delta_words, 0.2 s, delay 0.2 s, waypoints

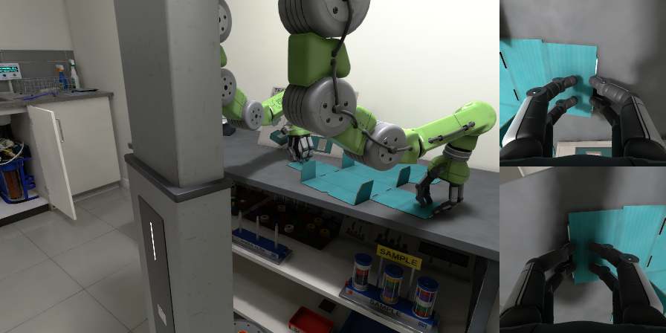R 512 399 792, -11 98 15, -58 -18 80, 16, tips 18 -17 147, 18 16 147, -18 16 146, -18 -19 147. L 208 400 1212, 11 98 -15, -58 19 80, 16, tips 19 17 147, 18 -16 147, -18 -16 146, -18 19 147. Base. Camera 421, 0 34 94, 100 0 0

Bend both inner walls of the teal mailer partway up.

R left 4 up 26 away 5 tipaway 0 close 1t500501499i500500500m500500500r500505499 L right 3 up 26 near 5 tipaway 0 close 1t500499500i500500500m500500500r500494498 B500501500
